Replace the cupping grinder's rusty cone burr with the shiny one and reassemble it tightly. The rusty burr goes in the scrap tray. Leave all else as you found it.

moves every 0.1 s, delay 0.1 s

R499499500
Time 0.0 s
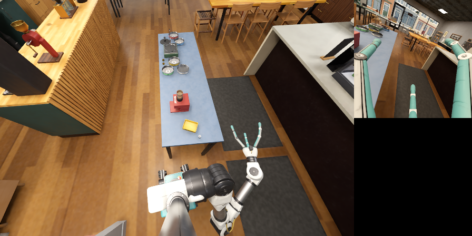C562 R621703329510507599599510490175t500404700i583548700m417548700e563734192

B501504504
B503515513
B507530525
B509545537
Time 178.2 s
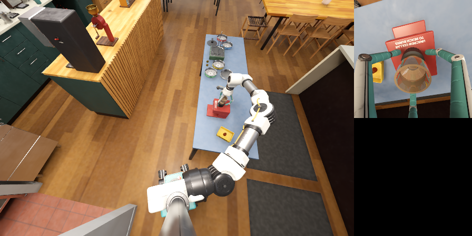C563 R601733404501600500575500567072t500458699i537522700m464521699e606634317

R500498498
hold
hold
hold
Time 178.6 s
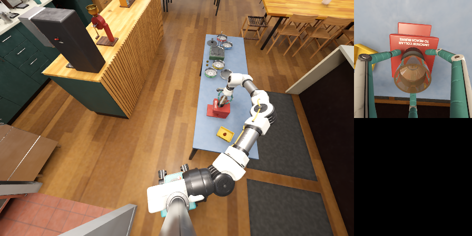C563 R601733404500600500558500581072t500458699i537522700m464521699e606635317

Rt500503500i497498500m502499501
Rt500508500i493495500m507496501
R498499498500501499500t500503500i496497499m503498500
R498499498500502499500t500513497i484491496m516491496
R498498498500503500500t500504500i497498500m503498500
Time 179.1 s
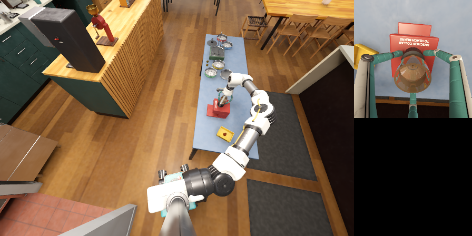C563 R601733404500600500559500581060t500463700i532518700m469518700e606635317

R499498498500506500500t500500501i499500500m501499500
R499498498500514500500t500511498i485491497m515490497
R499499498500524500500t500523493i470483490m530482490
R499498498500541500500t500530490i461478485m538477485
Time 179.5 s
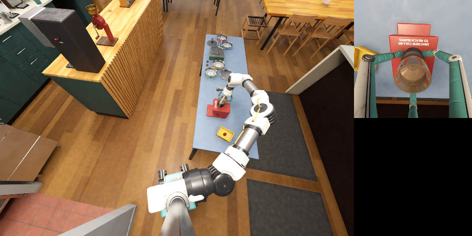C563 R601733404500600500564500577056t500466699i530517699m471518699e606634317

R499498498501556500500t500528492i464479486m536478486
R499498498501567499500t500526493i465480487m534478487
R499498498500571499500
R499498498500573500500t500525493
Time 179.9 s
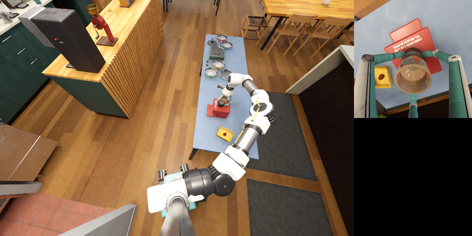C563 R601734404500600500594500533053t500468698i529517699m472518699e605632317

R499498498500574500500i466480488m533479488
R499498498501574500500
R499498498500574499500t500524494i466481488m532479488e494499503
R499498498500573499500
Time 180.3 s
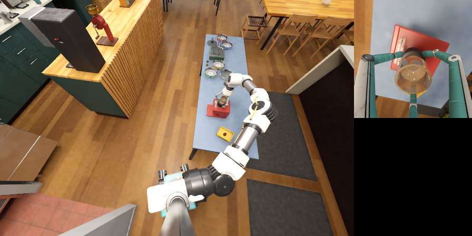C563 R601734404500600500588500453053t500468698i529517699m472518699e602630318

R499498498500574500500
R499498498501574500500
R499498498501574500500
R499498497500573499500
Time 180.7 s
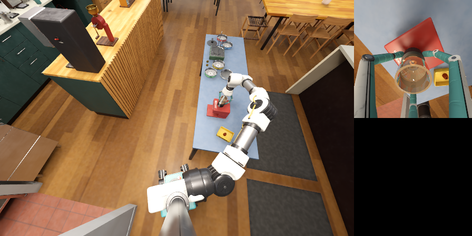C563 R601734404500600500524500403053t500467698i529517699m472517699e601628319

R499498498500573499500
R499498498500573499500
R499498498500574500500
R499498498500574500500
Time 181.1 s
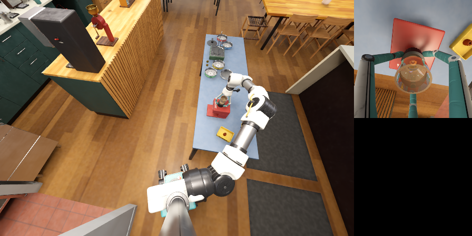C563 R601734404500600500445500416053t500467698i528517699m472517699e597625320

R499498498500574500500
R499498498500573499500e494501503
R499498498500573499500e499505502
R499498498500573499500e500506502
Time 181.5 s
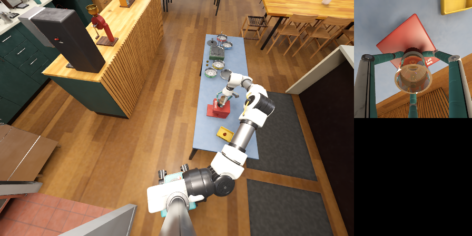C563 R601734404500600500401500484053t500467698i528517699m472517699e593622321

R499498498500574499500e501507502
R499498498500574499500
R499498498500572500500e501507502
R499498498500559500500
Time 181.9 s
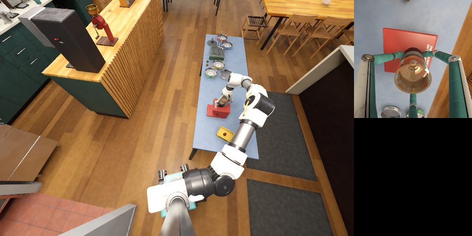C563 R601734404500600500422500562053t500467698i528517699m472517699e594622321

R499498498500543500500
R499498498500525500500
hold
hold
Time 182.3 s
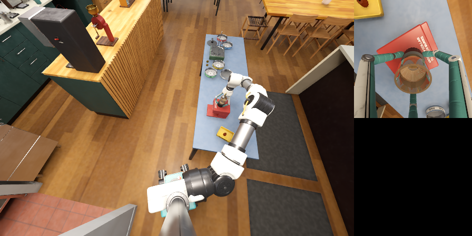C563 R601734404500600500467500594053t500467698i528517699m472517699e593621321

hold
hold
R499498498500499499500t500518496i475485492m525484492
R499498498500497499500t500506499i491495498m509495498
R499498498500495500500t500499500i501500500m499500500
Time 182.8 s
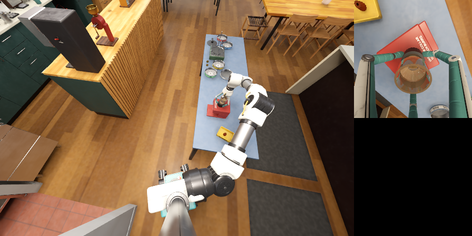C563 R601734404500600500470500595053t500467698i528517699m471517699e593621322

R499498498500492500500t500499500i501500500m499501500
R499498498500483500500t500498500i502500500m499501500
R499498498500472500500t500498500i502501500m499501500
R499498498500457500500t500494500i505503500m496503500
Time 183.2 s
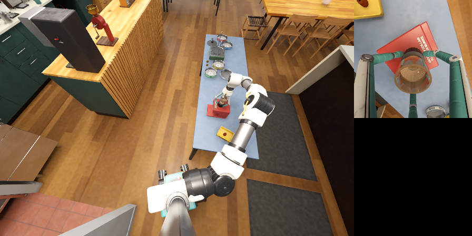C563 R601734404500600500462500592058t500465699i530519699m469518699e593621321

R499498498500446500500i506503500m495503500
R500499498500438500500t500496500
R499499499500434500500t500498501
R499498499500433500500
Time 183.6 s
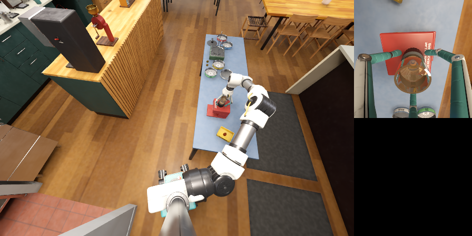C563 R601734404500600500419500559070t500459698i536521699m464521699e596623320

R499498499500433500500e511516499
R499498498500433500500
R499498498500433500500
R499498498500433500500
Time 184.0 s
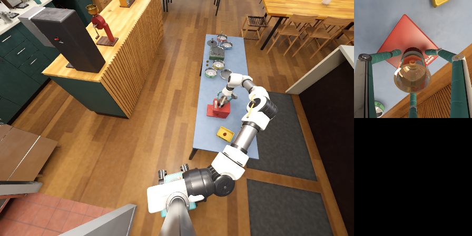C563 R601734404500600500401500488071t500458699i537521699m464521699e599626319

R499498499500433500500
R499498498500433500500
R499498498500432500500
R499498498500432500500
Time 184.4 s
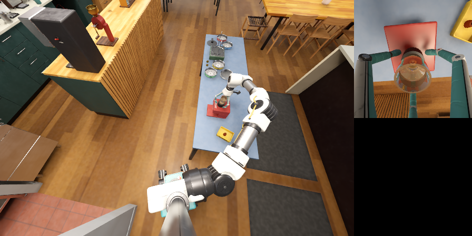C563 R601734404500600500437500423071t500458699i537521699m464521699e602629319

R499499498500433500500
R499499498500433500500e506515501
R499498498500433500500
R499498499500433500500
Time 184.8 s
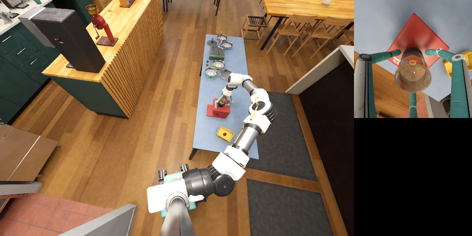C563 R601734404500600500508500400071t500458699i537521699m464521699e604631318

R499498498500435500500
R499498498500446500500
R499498498500459500500
R499498499500476500500
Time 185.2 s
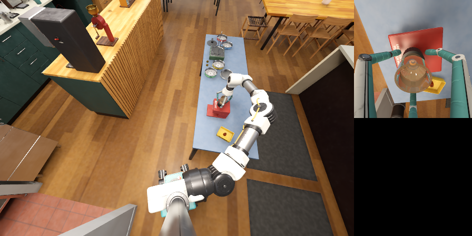C563 R601734404500600500572500430071t500458699i537521699m464521699e605633317

hold
hold
R499498498
hold
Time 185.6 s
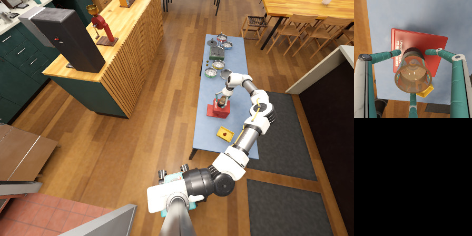C563 R601734404500600500585500447071t500458699i537521699m464521699e605634317

hold
Rt500506500i496497500m504497500
Rt500511500i491494500m509494500
R499498498500501500500t500508499i489494499m510493499
R499498498500502500500t500501500i499500500m500500501
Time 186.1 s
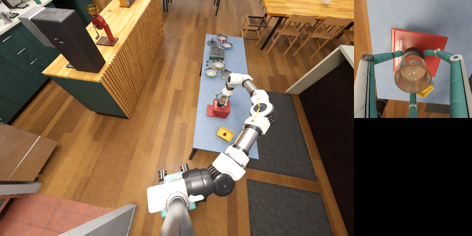C563 R601734404500600500585500447057t500465700i531518699m470518699e605634317

R499498498500504500500t500508498i492495498m508495498
R499498498500506500500t500521495i477487493m524486493
R499498498500513500500t500533490i461478486m539477485
R499498498501523500500t500535489i458476483m541475483
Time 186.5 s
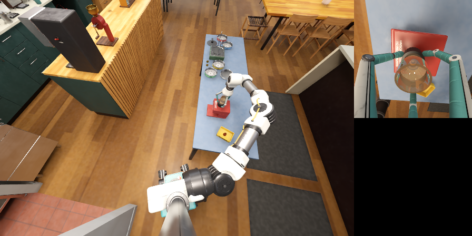C563 R601734404500600500582500443054t500467699i529517699m472517699e605634317

R499498498501540500500t500533490i460477485m538476484
R499498498501555500500t500530491i463478486m536477486e498502503
R499498498500566500500t500529492i464479487m534477487
R499498498500570500500t500528492i466480488m533478487
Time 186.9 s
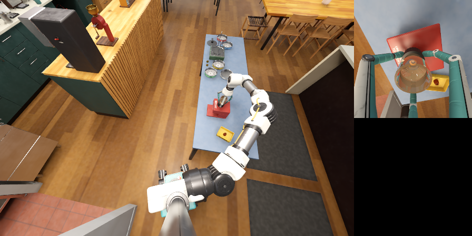C563 R601734404500600500549500413053t500467698i529517699m472517699e605633317

R499498498500572499500m532478488
R499498497500572499500t500527493i467481489m532479488
R499498497500572499500
R499498497501572500500
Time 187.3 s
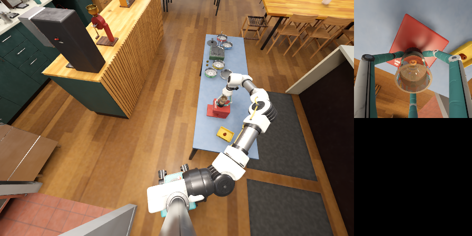C563 R601734404500600500471500404053t500467698i528517699m472517699e603631318

R499498497501572500500i468481489e495498504
R499498497500572500500
R499498498500572500500
R499498498500569499500
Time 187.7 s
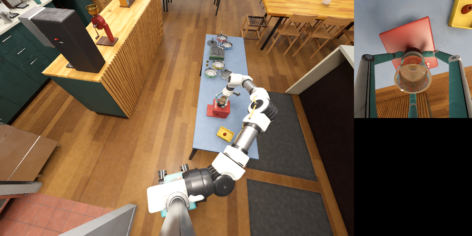C563 R601734404499600500410500455053t500467698i528517699m471517699e601628318

R499498498500557499500
R499498498500542499500
R499498498500525500500
Rt500526493i469480489m532479488
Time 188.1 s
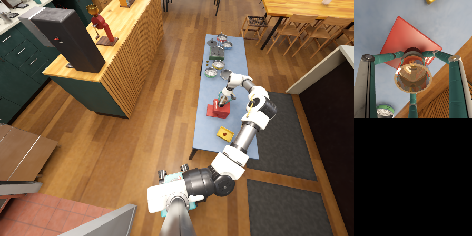C563 R601734404500600500401500516053t500467698i528517699m472517699e598625320

hold
hold
hold
R499498497500508499500
R499498497500516499500
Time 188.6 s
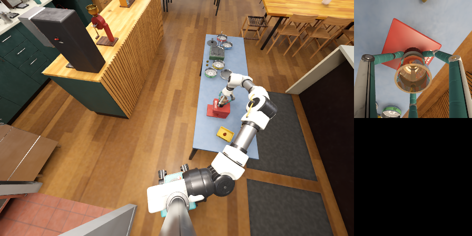C563 R601734404500600500402500522053t500467698i528517699m472517699e598625320

R499498497500523499500
R499498497500526500500
R499498498500526500500
R499498498500527500500e498506504
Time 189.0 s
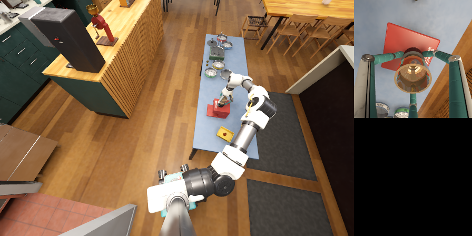C563 R601734404500600501409500542053t500467698i528517699m472517699e597624320

R499498498499526500500
R499498497500527500500
R499498497500526500500t500527493m531477488
R499498497500527499500
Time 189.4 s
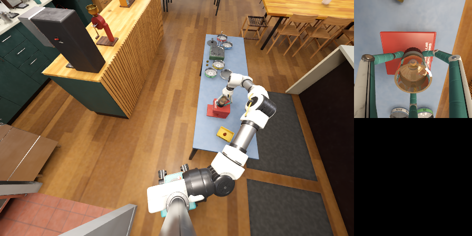C563 R601734404500600500425500567053t500467698i529516699m472518699e596623320

R499498497499526499500
R499498497499526499500
R499498497500521500500t500526493i467483488m529475488
R499498498500497500500i466484489m527473489
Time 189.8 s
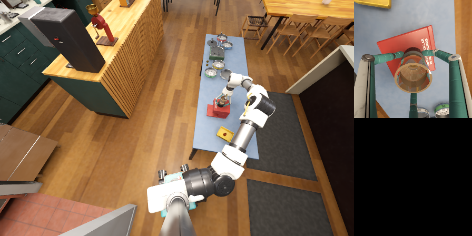C563 R601734404500600500447500585053t500467698i531515699m474519699e594622321

hold
Ri464486489m525472489
Ri466483488m528474488
hold
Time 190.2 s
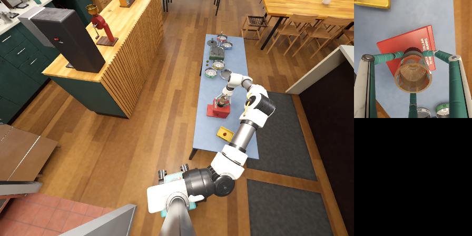C563 R601734404500600500445500584053t500467698i529517699m472517699e594622321

hold
R499498498500502500500
R499498498500504500500
R499498498500506500500
R499498498500507499500
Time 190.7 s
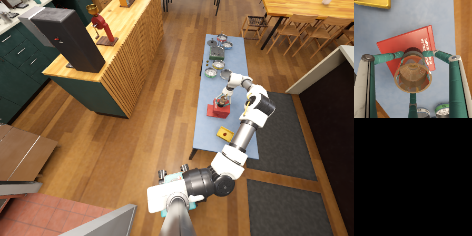C563 R601734404500600500446500584053t500467698i529516699m472517699e595622321

hold
hold
hold
Ri465484488m528473488
